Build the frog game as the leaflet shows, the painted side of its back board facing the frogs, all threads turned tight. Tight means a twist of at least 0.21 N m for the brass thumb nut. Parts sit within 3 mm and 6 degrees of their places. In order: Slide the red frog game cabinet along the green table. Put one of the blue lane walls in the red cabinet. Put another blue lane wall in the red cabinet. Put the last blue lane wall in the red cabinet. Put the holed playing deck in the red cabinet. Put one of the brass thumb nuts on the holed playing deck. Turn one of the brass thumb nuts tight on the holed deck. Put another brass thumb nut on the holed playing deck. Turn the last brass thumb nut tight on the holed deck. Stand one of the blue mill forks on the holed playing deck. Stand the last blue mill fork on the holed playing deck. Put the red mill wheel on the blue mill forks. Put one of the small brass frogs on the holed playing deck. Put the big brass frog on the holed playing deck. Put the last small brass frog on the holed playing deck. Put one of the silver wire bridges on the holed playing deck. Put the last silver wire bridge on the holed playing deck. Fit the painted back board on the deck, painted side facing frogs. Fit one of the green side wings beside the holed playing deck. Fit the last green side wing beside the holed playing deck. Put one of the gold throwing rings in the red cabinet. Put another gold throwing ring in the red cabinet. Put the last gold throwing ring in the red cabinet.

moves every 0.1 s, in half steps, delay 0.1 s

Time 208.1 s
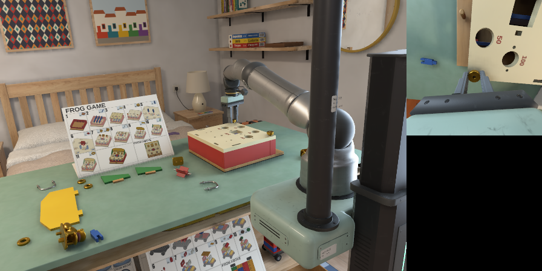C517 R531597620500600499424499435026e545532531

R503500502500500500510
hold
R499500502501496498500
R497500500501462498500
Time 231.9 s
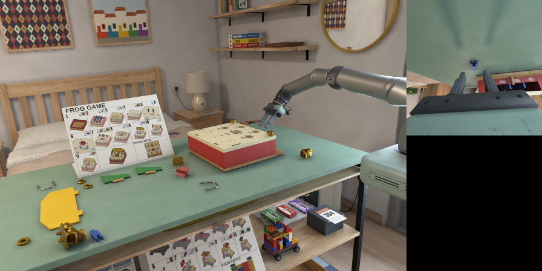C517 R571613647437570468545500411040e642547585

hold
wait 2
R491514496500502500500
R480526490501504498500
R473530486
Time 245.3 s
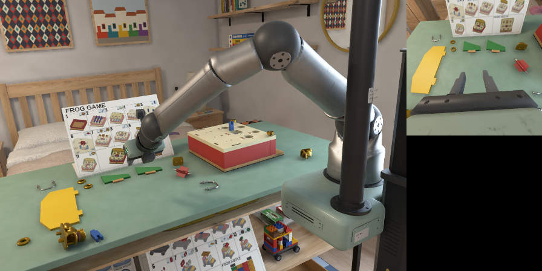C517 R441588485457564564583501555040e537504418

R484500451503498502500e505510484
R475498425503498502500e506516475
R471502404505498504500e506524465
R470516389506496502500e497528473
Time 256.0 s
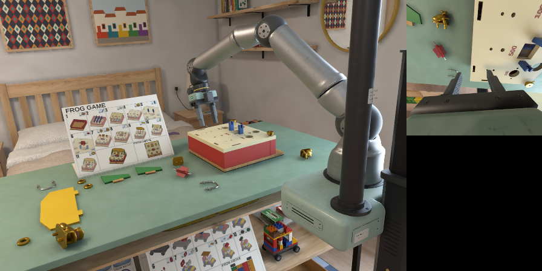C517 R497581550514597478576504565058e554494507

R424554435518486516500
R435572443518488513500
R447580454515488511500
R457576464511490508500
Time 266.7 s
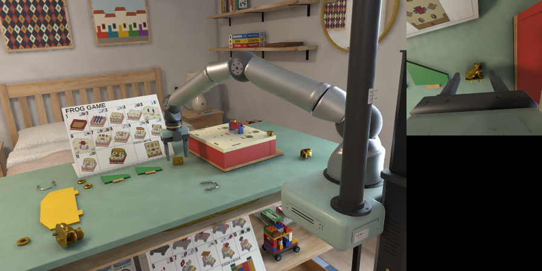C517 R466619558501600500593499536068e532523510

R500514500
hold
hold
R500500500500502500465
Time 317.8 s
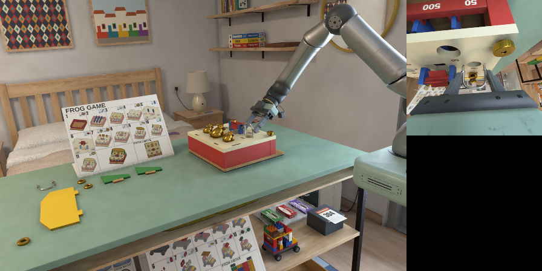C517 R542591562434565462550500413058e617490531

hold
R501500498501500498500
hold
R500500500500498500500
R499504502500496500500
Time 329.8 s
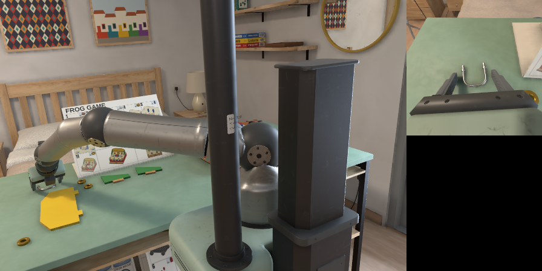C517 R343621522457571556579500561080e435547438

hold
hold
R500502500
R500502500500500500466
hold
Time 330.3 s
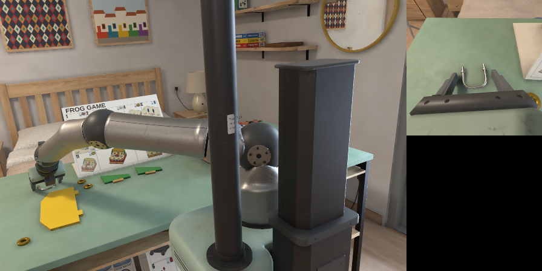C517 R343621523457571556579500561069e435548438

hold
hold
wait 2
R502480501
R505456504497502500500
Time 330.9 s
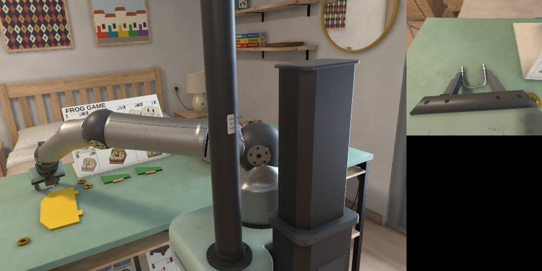C517 R343620523457571556579500561058e435546438

R520430507489506509500
R540416517479512515500e526400512
R553402522473514517500e539388524
R558400522470516518500e553386536
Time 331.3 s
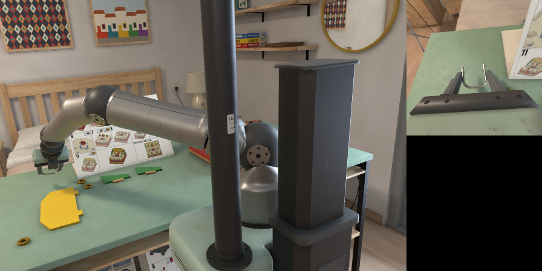C517 R350602526454574550583516554058e441526441

R559398524467516518500e560394539
R561398525466516520500
R567408527460520520500
R573424529456522520500
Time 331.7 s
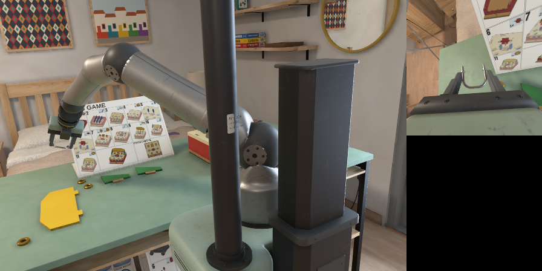C517 R365580531448577536585541534058e455505449

R573452529454524519500
R573476529451526516500
R570490529451524516500
R566496528455524514500
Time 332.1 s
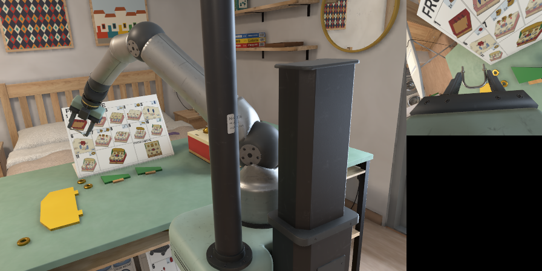C517 R381573537442580518581559500058e468496460

R556500521462520512500
R543502516469514509500
R531500512478510506500
R519500509486508505500
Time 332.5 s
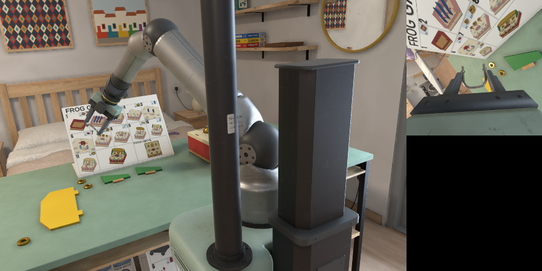C517 R391573541438578506575562476058e474496467

R508498503493504502500
R504500501
hold
R500500500
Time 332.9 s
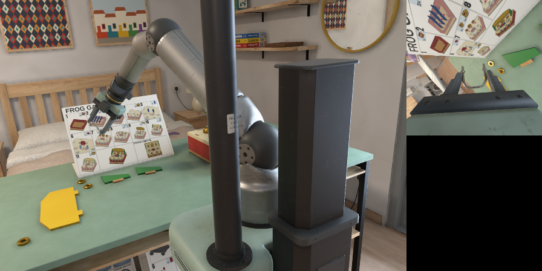C517 R392573541437578505574562472058e475495467

B500499500
B500494500
B500485500
B501474500
B501464500
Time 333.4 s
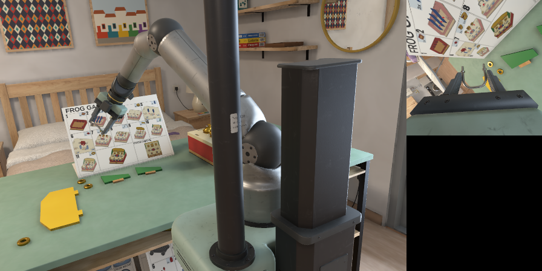C517 R396573543437578505574562473058e481495470

B500456499
B500449499
B501442499
B502438500
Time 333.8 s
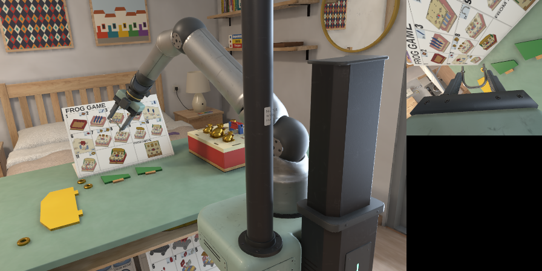C517 R414573553437578505574562472058e501495481

B501436500
B501435499
B501436499
B501439499
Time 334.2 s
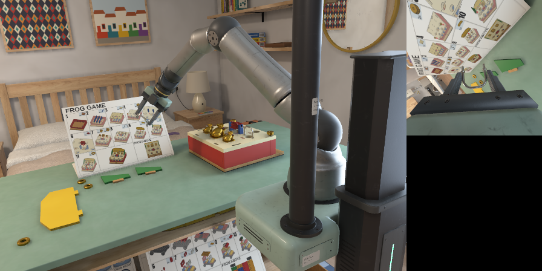C517 R440573567437578506574562472058e526495494

B501443500
B501449500
B501456500
B500464499
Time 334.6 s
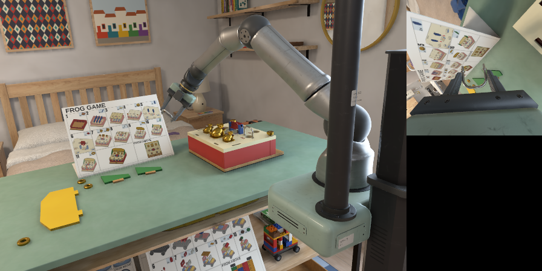C517 R462573579437577506574562472058e547495505

B501474500
B501485500
B500494500
hold
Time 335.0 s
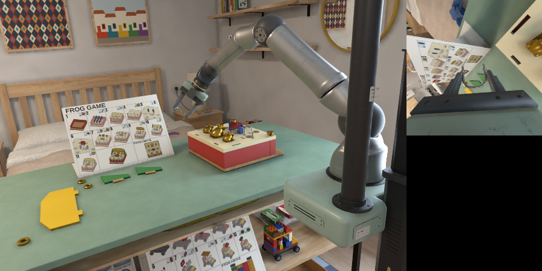C517 R471573583437578505574562472058e554496509

hold
hold
hold
R502500501
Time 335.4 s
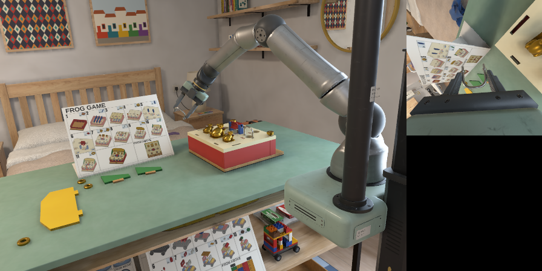C517 R471573583437578506574562472058e554495509

R512500504490504500500
R527500507480510500500
R544500515468514499500
R556500519458518499500
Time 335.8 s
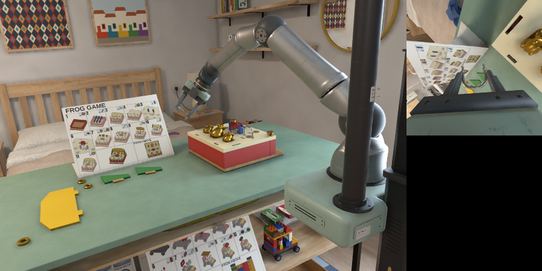C517 R475573584437578501572558462058e556496512

R563500522453520500500
R568500522450522501500
R576502528448522499500
R587508534448522497500
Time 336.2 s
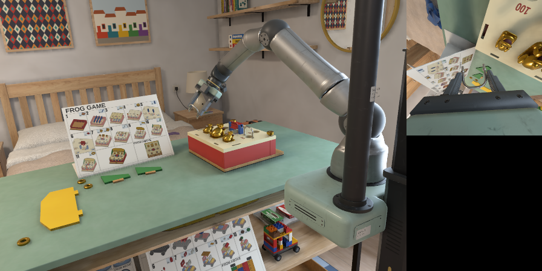C517 R490573589436575483563539433058e562501522

R598512539452520495500
R604516541459516495500
R593524538466514495500
R576532531474510496500e525546543
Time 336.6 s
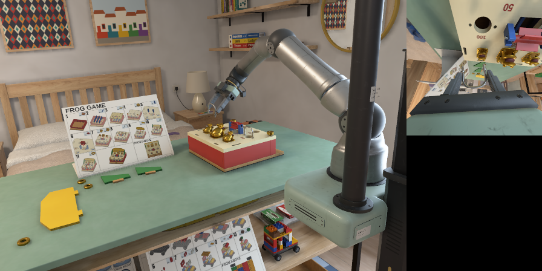C517 R512576598435568467553510416058e572510534

R546544519485506497500
R517552507494502498500
R503542502
R502528501
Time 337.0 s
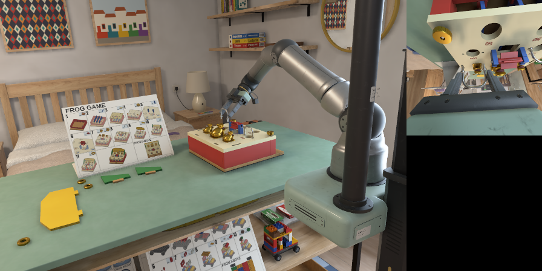C517 R520586601435566463550500413058e573517539

R501514498
R500506500
hold
R500500500
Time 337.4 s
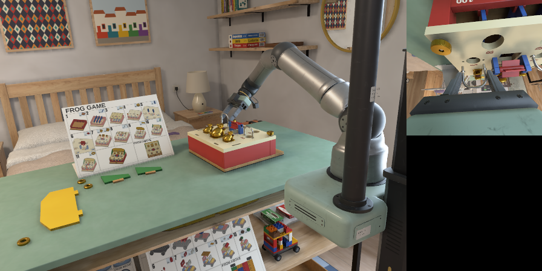C517 R520588601435566463550500413058e573518540

hold
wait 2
R500502500498500499500
R498508499500498497500
R498512499498498496500
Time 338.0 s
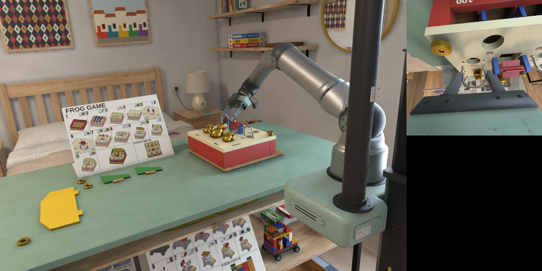C517 R520589601436567462550499413058e572518540

R500510500498498496500
R502510501
R500512500
R500512500
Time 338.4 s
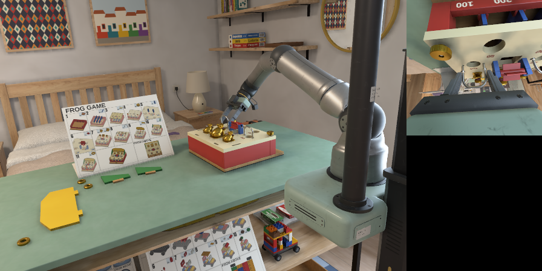C517 R520591601437567461551498414058e572520541

R500514500
R500518500
R500500500
R500500500500500497500
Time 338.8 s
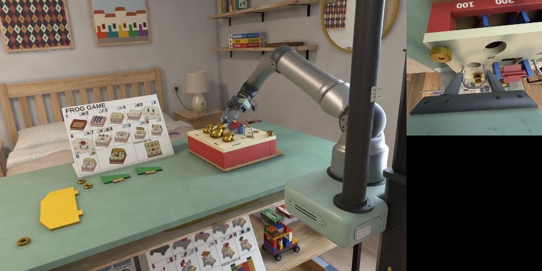C517 R520592601437567461551498414058e572520541

hold
hold
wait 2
R500500497
hold
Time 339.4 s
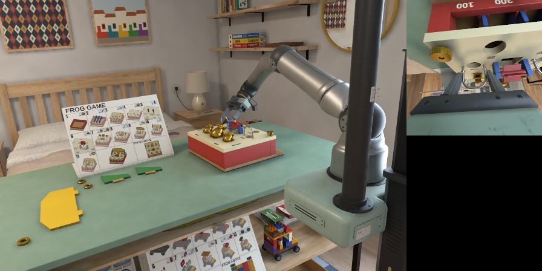C517 R520592601437567461551498414058e572520541

R499502502500496500500
R498504503
R496504502500502500500
R496504499502508501500
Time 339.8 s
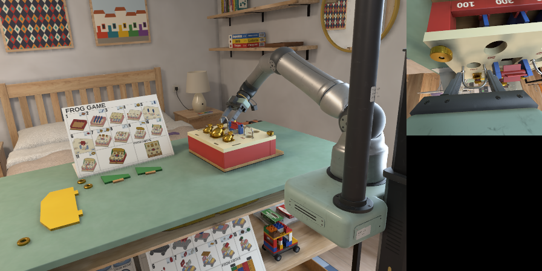C517 R520592601438567460552497415058e572521541

R498504496502502501500
R502504494501494498500
R504502498500498500500
R504500501498506499500
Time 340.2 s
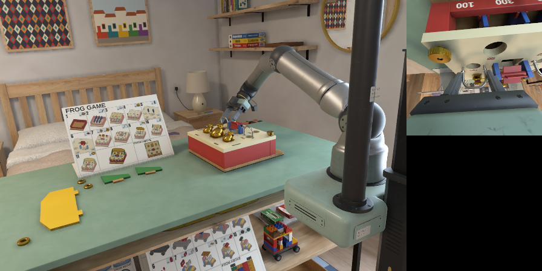C517 R520592601437567461551499414058e572520540

R505500504498500499500
R505500504500494500500
R502502504500500500500
R498500503500506500500
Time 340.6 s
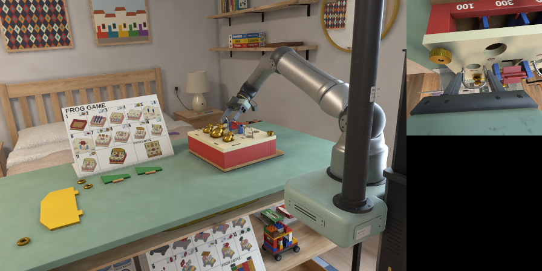C517 R520593601437567461551498414058e572521541

R497500500
R498500499500498500500
hold
hold
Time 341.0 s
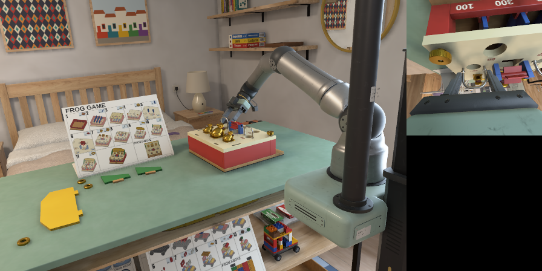C517 R520593601437567461551497414058e572521541

hold
R500502500
R498504499
R498508499
R498510499
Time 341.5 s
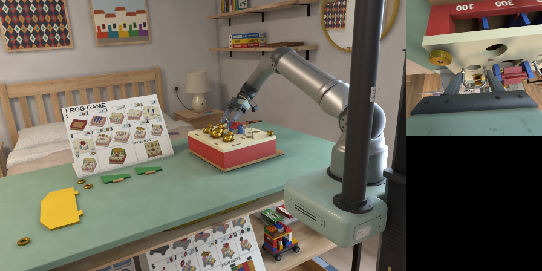C517 R520593601437567461551497414058e572521541

R498512499
hold
hold
R497504500500500500510
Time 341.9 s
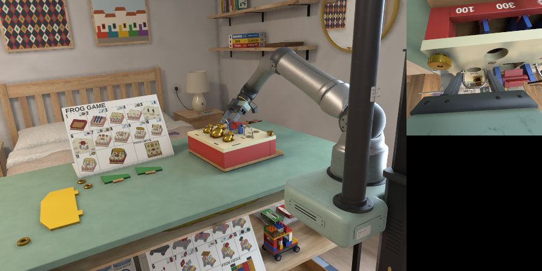C517 R520595601437567461551498414058e572522541

R497504500500500500507
hold
hold
R504498501
